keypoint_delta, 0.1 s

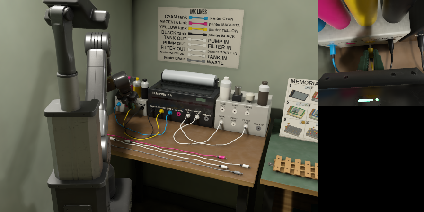R -153 677 1678, 17 86 48, 92 4 -40, 11. Camera 737, 0 37 93, 100 0 0

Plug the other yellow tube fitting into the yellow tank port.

R504500508510500496490499506
